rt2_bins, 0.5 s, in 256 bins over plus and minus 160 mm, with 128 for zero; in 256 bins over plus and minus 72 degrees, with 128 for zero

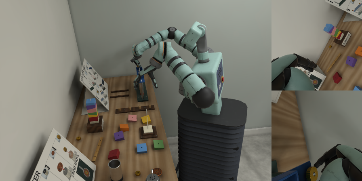R 586 -196 1051, -19 -26 -95, 81 -59 0, 21, tips 13 16 104, 12 63 105, 6 36 62. L 247 421 1222, -9 20 -98, -93 -37 1, 81, tips 13 10 103, 18 -89 104, 3 -90 105. Base. Camera -175 1335 1748, 41 -78 -47, -90 -42 -9

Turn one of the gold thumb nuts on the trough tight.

0 127 129 128 105 144 169 189 128 128 128 128 128 128 128 128 128 128 128 128 128 128 128 0 128 128 128 128 128 128 128 128 128 128 128 128
